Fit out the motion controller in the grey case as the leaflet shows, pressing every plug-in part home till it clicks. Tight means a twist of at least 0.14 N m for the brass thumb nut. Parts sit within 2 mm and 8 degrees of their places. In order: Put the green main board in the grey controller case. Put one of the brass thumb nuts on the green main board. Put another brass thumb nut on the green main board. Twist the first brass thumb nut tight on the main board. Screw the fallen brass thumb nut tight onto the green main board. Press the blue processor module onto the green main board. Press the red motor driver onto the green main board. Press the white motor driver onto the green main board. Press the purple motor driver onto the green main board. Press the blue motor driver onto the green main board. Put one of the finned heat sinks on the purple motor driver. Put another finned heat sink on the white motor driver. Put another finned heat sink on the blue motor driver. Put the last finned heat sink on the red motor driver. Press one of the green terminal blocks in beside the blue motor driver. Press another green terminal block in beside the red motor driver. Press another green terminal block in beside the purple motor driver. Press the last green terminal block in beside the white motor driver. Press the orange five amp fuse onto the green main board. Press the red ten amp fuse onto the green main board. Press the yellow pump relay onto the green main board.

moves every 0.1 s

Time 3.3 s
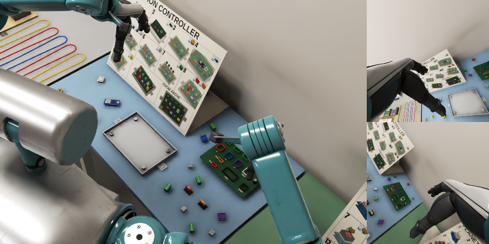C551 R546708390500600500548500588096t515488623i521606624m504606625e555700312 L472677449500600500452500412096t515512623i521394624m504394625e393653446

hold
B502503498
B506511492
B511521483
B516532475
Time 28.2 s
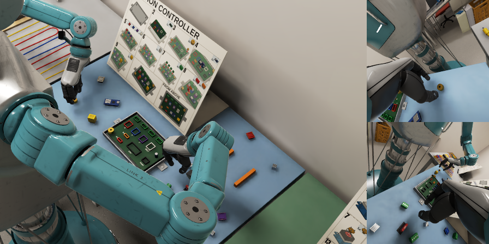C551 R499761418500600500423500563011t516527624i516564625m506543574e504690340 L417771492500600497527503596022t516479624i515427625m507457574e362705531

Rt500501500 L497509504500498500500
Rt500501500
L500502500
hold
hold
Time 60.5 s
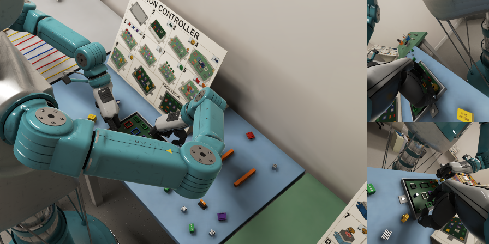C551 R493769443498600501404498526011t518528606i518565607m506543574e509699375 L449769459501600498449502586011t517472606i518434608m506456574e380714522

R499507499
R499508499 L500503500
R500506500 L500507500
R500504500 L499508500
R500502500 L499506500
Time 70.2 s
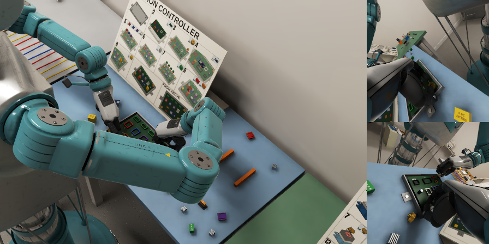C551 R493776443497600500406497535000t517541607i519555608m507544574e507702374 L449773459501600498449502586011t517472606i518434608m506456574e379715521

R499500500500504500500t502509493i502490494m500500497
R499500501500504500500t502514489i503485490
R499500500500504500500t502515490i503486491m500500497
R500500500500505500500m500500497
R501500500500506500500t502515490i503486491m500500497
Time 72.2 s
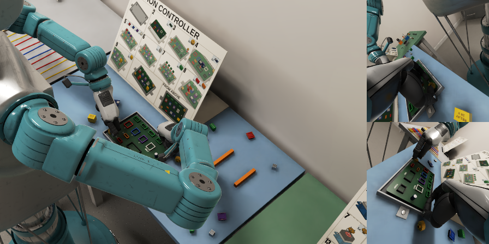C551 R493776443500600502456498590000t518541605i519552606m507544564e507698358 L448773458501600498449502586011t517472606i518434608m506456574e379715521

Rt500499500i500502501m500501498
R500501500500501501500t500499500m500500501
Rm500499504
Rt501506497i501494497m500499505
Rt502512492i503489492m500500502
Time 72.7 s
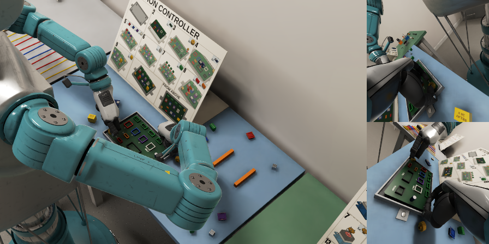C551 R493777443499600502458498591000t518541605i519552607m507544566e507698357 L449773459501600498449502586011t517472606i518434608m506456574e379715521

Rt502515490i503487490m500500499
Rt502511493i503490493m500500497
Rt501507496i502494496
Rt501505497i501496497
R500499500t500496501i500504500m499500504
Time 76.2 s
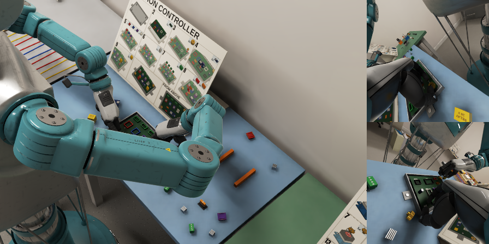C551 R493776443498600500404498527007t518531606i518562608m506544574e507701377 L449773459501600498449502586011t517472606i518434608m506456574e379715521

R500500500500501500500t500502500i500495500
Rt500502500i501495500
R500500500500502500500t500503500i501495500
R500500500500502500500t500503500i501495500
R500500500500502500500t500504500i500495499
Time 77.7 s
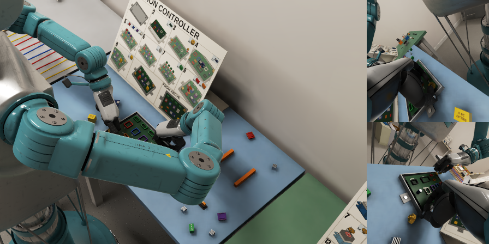C551 R493777443498600500409498542000t518540606i519555608m506544572e508701373 L449773459501600498449502586011t517472606i518434608m506456574e379715521

R501499499500505500500t503517489i504483489m500500497
R500500499500506500500m500500497
R500500499500506500500m500500497
R501500500500506500500
R501500500500507500500t503517488i504483488m500500497
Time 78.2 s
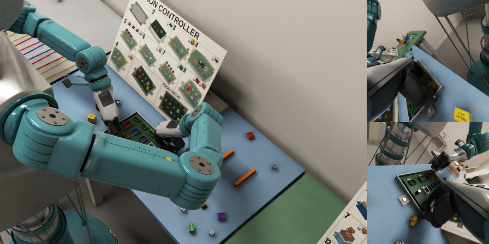C551 R493777443498600501414498551000t517540607i519555609m506544567e508701370 L449773459501600498449502586011t517472606i518434608m506456574e379715521

R501500500501507500500
R501500500501508500500m500500497
R501500500500508500500
R501500500500508500500
R501500500500509500500
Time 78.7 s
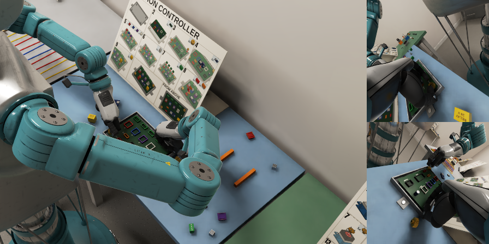C551 R493777443498600501423498564000t517540607i519555609m506544563e507700366 L448773459501600498449502586011t517472606i518434608m506456574e379715521

R501500499500517500500
R502500499500524500500e501493483
R502500499500528500500
R501500499500527500500
R501500499500518500500
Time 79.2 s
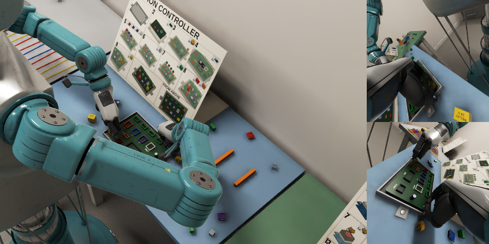C551 R493777443499600502452498588000t517541606i519555609m506544563e508698359 L448773459501600498448502586011t517472606i518434608m506456574e379715521

hold
hold
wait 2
R500500500t502509495i502491495
R500499501t500499500i500499500
R500498501i500501500
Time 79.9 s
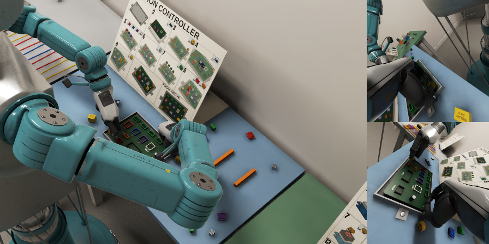C551 R493777443499600502458498591000t517540607i519555609m506544563e508697358 L449773459501600498449502586011t517472606i518434608m506456574e379715521

R500496500t499498500i499502500
R500496500t500496500i499504500m500500502
Rt501491500i499508499m500499506
Rt501488501i499510499m500500506
Rm500500506
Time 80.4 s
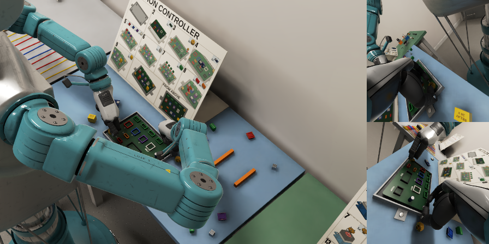C551 R493775443499600502458498591009t517530607i518564608m506544569e508697358 L449773459501600498449502586011t517472606i518434608m506456574e379715521

Rt500496500m500500505
Rt500499499m500500504
hold
hold
R500500499499485500500
R500500500499469500500
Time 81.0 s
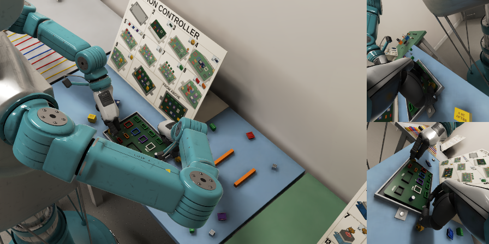C551 R493775443499600501451499587013t517528606i517567608m506544574e508697359 L448773458501600498449502586011t517472606i518434608m506456574e379715521

R500499501500461501500
R499500501501460501500
R499500500501460500500
R500500500500462500500e500502535
R500500501500475500500
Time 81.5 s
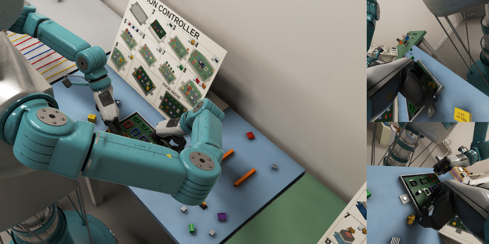C551 R492775443497600501406497535013t517527606i517567608m506544574e508700374 L449773459501600498449502586011t517472606i518434608m506456574e379715521

R500501500500489500500
hold
hold
hold
R501501500500501499500t500502500i500498500
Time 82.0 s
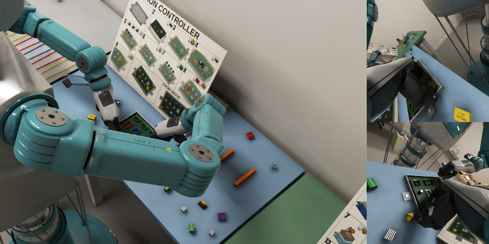C551 R492775443497600501403497526013t517528606i517567608m506544574e508700377 L449773459501600498449502586011t517472606i518434608m506456574e379715521

R501502499t500505500i500495500
R501502498500501500500i501495500
R501502499500501500500i501495500
R501501500500501500500i501495500
R500500500500501500500t500501500i500495500
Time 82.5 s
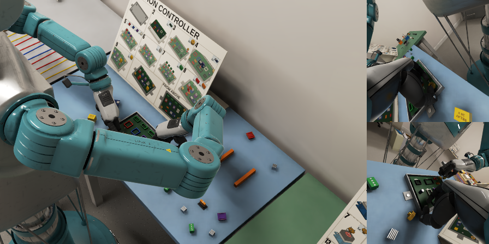C551 R493776443498600501404498527004t517533606i519559608m506544574e508700376 L449773459501600498449502586011t517472606i518434608m506456574e379715521

R500500500500502500500t500502500i500495500
R500500500500502500500t500503500i500495500
R500500500500502500500t501503500i501495500
R500500500500502500500t501503500i501495500
R500500500500503500500t500503500
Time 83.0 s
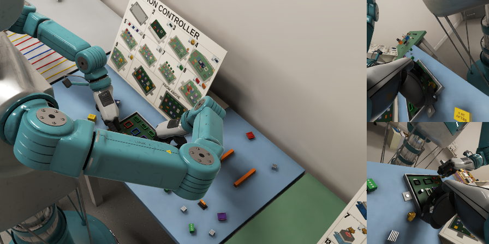C551 R493776443498600501405498531000t518536607i519552608m506544574e508700375 L449773459501600498449502586011t517472606i518434608m506456574e379715521

R500500500500503500500t500503500
R500500500500503500500t500504500
R500500500500503500500t500504500
R500500500500504500500t500502499i500499499
R500500500500504500500t500502498i500497498m500500499
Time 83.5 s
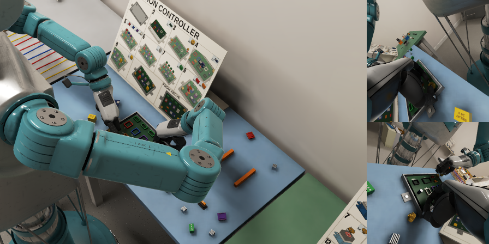C551 R493776443498600501407498537000t518540607i519552608m506544574e508700374 L449773459501600498449502586011t517472606i518434608m506456574e379715521

R500500500500504500500m500500497
R500500499500504500500
R500500499500505500500m500500497
R500500500500506500500m500500497
R499500500500506500500
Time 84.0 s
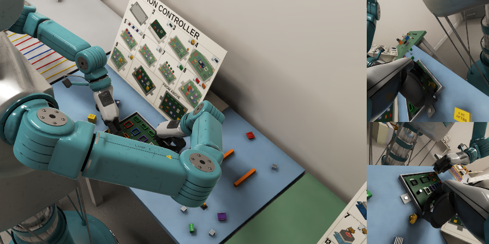C551 R493776443498600501411498545000t518539606i519551608m507544569e508700371 L449773459501600498449502586011t517472606i518434608m506456574e379715521

R500500500500506500500
R500500500500506500500
R500500500500506500500
R500500500500506500500
R500500500500507500500
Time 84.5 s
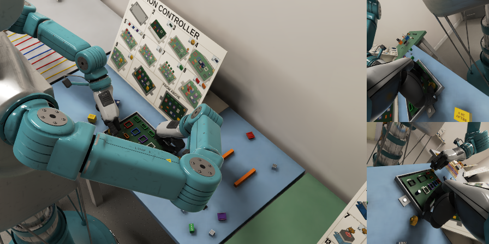C551 R493776443498600501416498554000t518539606i519551608m507544569e508700368 L449773459501600498449502586011t517472606i518434608m506456574e379715521

R500500500500508500500t500501499i500499499
R500500500501508500500
R500500500501508500500e501496495
R500500500500509500500
R500500500500516500500
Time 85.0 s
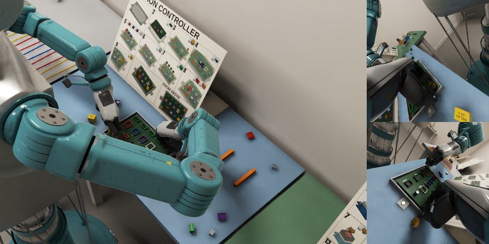C551 R493776443499600501427498568000t517539606i519551608m507544569e508699365 L449773459501600498449502586011t517472606i518434608m506456574e379715521

R500501499500524500500
R500500499500528500500
R500500500500527500500
R499500501500517500500
hold
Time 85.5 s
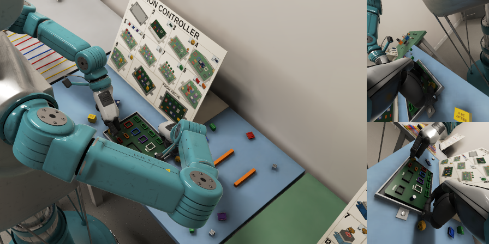C551 R493776443500600502459498591000t517539606i519551608m507544569e508697358 L449773459501600498449502586011t517472606i518434608m506456574e379715521

R500500500
hold
hold
Rt500502499i500498499
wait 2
R500499500t501500500i500500499
R501499501500501500500t500495500i499507500m500500502
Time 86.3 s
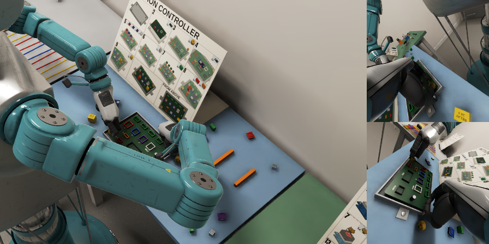C551 R493776443499600502459498591000t518539606i519551607m507544569e508696358 L449773459501600498449502586011t517472606i518434608m506456574e379715521

R501497501t500490500i498514500
R500496500t500489502i498515501m500500502
Rt500492502m500500502
R500498500t500497500i500503500m500500504
hold
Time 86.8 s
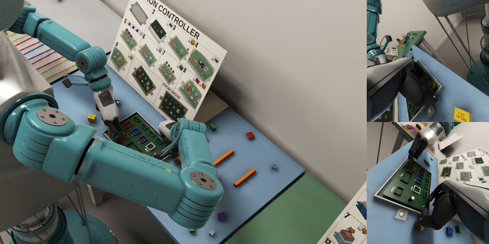C551 R493775443499600502459498591013t518527607i517567608m507543572e508696357 L449773459501600498449502586011t517472606i518434608m506456574e379715521

hold
hold
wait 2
R500501500499485499500
R500502500499470500500
R499500501500463501500
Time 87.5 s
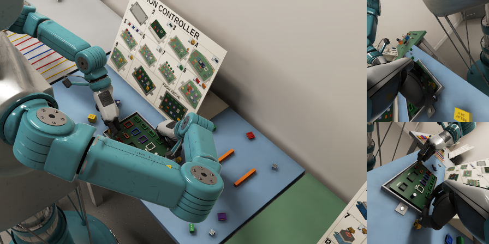C551 R493775443499600500436499577012t518528606i518566608m507544574e508696361 L449773459501600498448502586011t517472606i518434608m506456574e379715521

R499500501501461501500
R499500500501459501500
R499500500500460500500e500503536
R500500501500473500500
hold
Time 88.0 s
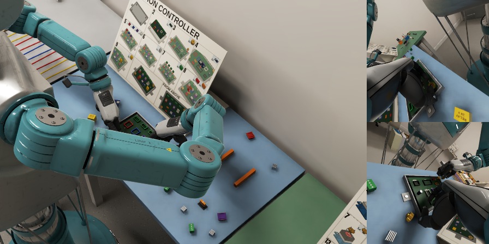C551 R493775443497600501404497528012t518528606i518566608m507544574e508699376 L449773459501600498448502586011t517472606i518434608m506456574e379715521

R500501499499498500500
hold
hold
R500502500501500499500t500502500i500498500
R500503499t500505500i500495500
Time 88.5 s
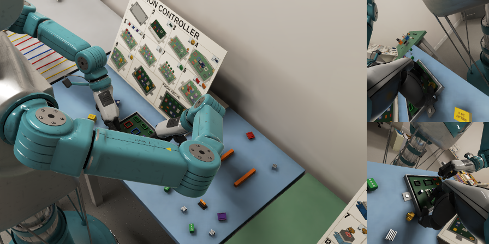C551 R493776443498600501404498527011t518529606i518565608m507544574e508700376 L449773459501600498449502586011t517472606i518434608m506456574e379715521

R500503498
R500502499i500495500
Rt500502500i501495500
R500501500500501500500i501495500
Rt500502500i501495500
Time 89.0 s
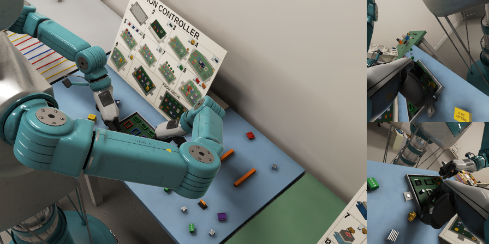C551 R493777442498600501404498528002t518533606i519557608m507544574e508700376 L449773459501600498449502586011t517472606i518434608m506456574e379715521

R500500500500502500500t500503500i500495500
R500499500500502500500t500503500i500495500
R500500500500502500500t500503500i500496500
R500500500500503500500t500503500
R500500500500503500500t500503500
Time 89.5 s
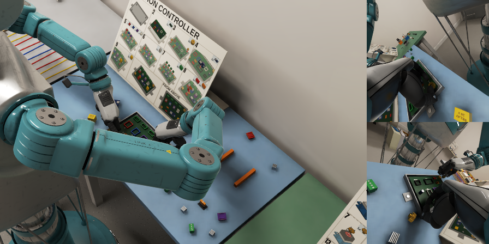C551 R493776442498600501405498532000t518538607i519552608m507544574e508700375 L449773459501600498449502586011t517472606i518434608m506456574e379715521

R500500500500503500500t500504500
R500500500500503500500t500505500
R500500500500504500500t500501499i500497499
R500500500500504500500t501502498i501497498m500500497
R500500500500504500500
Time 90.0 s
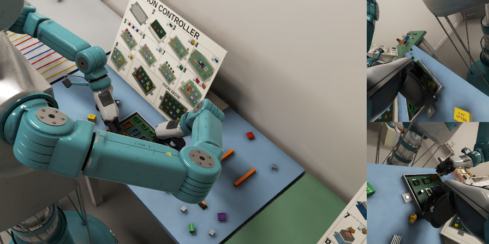C551 R493776442498600501407498538000t518540606i519551608m507544573e508700373 L449773459501600498449502586011t517472606i518434608m506456574e379715521

R500500500500505500500m500500497
R500500500500505500500t500502499m500500497
R499500500500505501500
R499500500501506500500m500500498
R500500500500506500500
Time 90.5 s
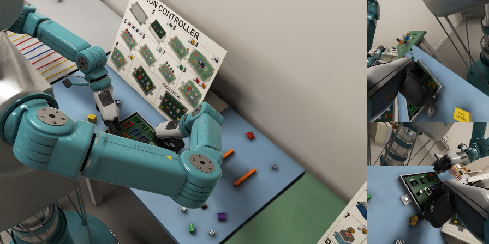C551 R492776442498600501411498546000t518540606i520551608m507544569e508700370 L449773459501600498449502586011t517472606i518434608m506456574e379715521

R501500500500506500500
R500500501500506500500
R499500500500507500500t500501499
R500500500500507500500
R500500500501507500500i500499499e501496494
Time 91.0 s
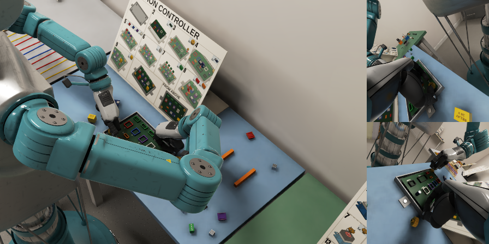C551 R492776443498600501418498557000t518539606i520551608m507544569e508700367 L449773459501600498449502586011t517472606i518434608m506456574e379715521

R500500500501507500500
R500500500500508500500
R500500500500510500500
R500500500500517500500
R500500500500524500500
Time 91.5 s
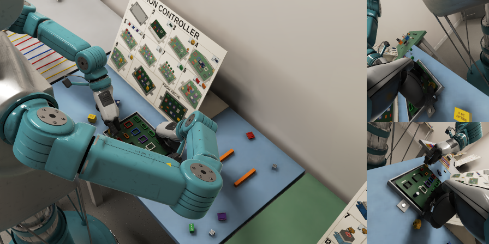C551 R492776443499600502433498574000t518539606i519551608m507544569e508698363 L449773459501600498449502586011t517472606i518434608m506456574e379715521

R500500499500528500500
R499500500500527500500
R499500501501517501500
hold
hold
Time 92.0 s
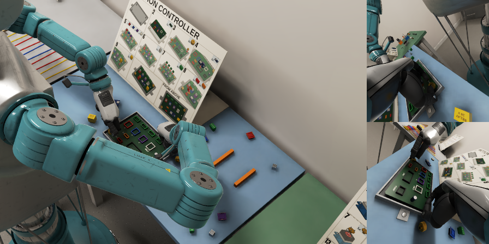C551 R492777443499600503458497591000t518539606i519551607m507544569e508696357 L449773459501600498449502586011t517472606i518434608m506456574e379715521

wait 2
Rt500500499i500500499
R500499501t500495500i499506500m500500502
R500497501t500490501i498513501m499500505
R500496501t500488502i498514501m499500505
R500497500m500500502
R500498500t500496500m500500501
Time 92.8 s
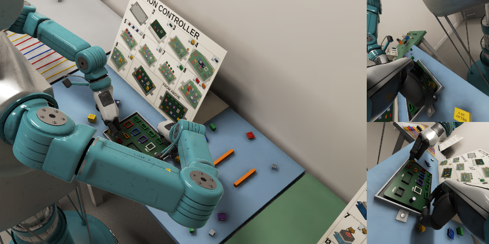C551 R492775443499600503458497591012t517528607i517566608m506544573e508696357 L449773459501600498449502586011t517472606i518434608m506456574e379715521

Rt500499499i500502500m500500501
R501499500
Ri500500499
Ri500499500
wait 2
R500501499500486499500
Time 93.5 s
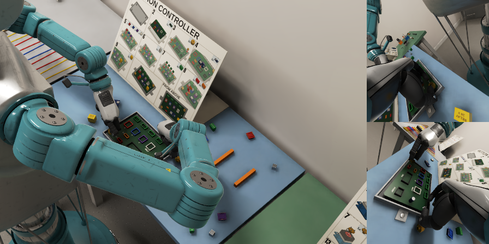C551 R492775443499600503456497590013t518527606i517567608m506544574e508696357 L449773459501600498449502586011t517472606i518434608m506456574e379715521

R500501499500471499500
R500500501500463500500
R500500500500461500500
R500500500500459500500e501504534
R500500500499460500500
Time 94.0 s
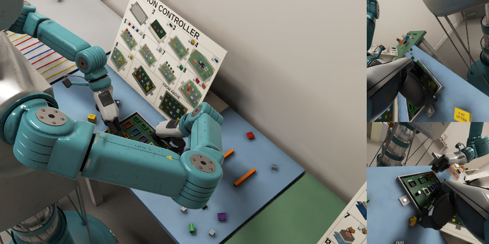C551 R492775443498600502409497542013t518527606i517566608m506544574e509698369 L449773459501600498449502586011t517472606i518434608m506456574e379715521

R500500500499473500500
hold
R500501499500498499500
hold
hold
hold
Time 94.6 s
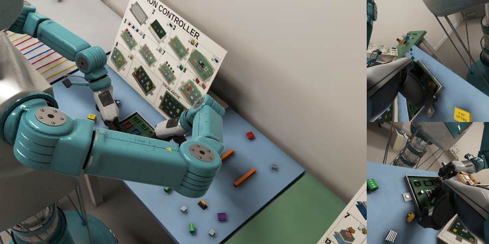C551 R492775443498600501404498527013t518527606i517566608m506544574e508699376 L449773459501600498449502586011t517472606i518434608m506456574e379715521

R501502499499500500500t500504500i500495500
R501504499t500505500
R500504499499500501500i501494500
Rt500503500i501494500
R500500500500501500500i501494500
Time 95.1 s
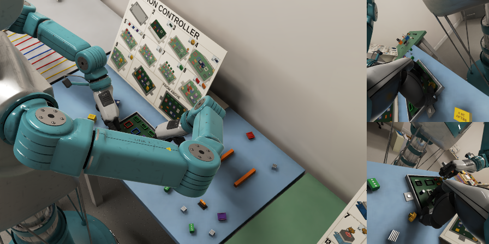C551 R492776442497600500404497527006t518531606i518561608m506543574e508700376 L449773459501600498449502586011t517472606i518434608m506456574e379715521

Rt500502500i500494500
R500500500500501500500t500503500i500494499
R500501500500502500500t500503500i501495499
R500500500500502500500t500504500
R500500500500502500500t500504500
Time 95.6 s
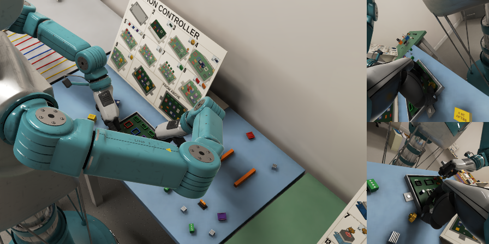C551 R492777442497600500404497529000t518536607i519552608m506543574e508700376 L449773459501600498449502586011t517472606i518434608m506456574e379715521

R501500500500503500500t500504500i500499500
R500500500500503500500t500504500
R500500500500503500500t500505500
R500500500500503500500t500502498i500497498
R500500500500504500500t500502498m500500498
